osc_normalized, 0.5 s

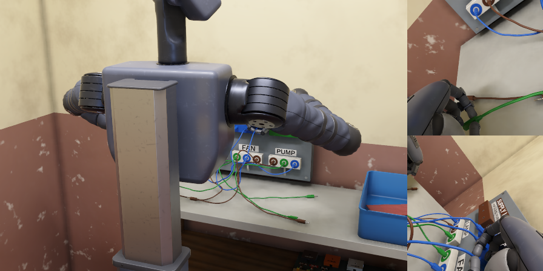R 607 -67 206, 27 32 -91, 4 94 34, 0, tips 19 39 105, 19 52 108, 6 44 70, -10 40 61, -21 39 55. L 379 208 49, 1 9 -100, -96 -29 -3, 0, tips 17 -38 105, 19 -57 107, 7 -45 63, -10 -43 56, -22 -42 51. Base. Camera -971 -456 673, 90 34 -28, 35 -94 -2

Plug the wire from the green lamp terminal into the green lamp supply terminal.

[-0.032, 0.014, 0.000, 0.000, 0.000, 0.000, 1.00, 0.000, 0.000, 0.000, 0.000, 0.000, 0.000, 0.001, 0.001, -0.020, 0.001, 0.006, -0.023, -0.003, 0.006, -0.014, 0.000, 0.000, 0.000, 0.000, 0.000, 0.000, 1.00, 0.000, 0.000, 0.000, 0.000, 0.000, 0.000, 0.000, 0.000, 0.000, 0.000, 0.000, 0.000, 0.000, 0.000, 0.000, 0.000, 0.000, 0.000]
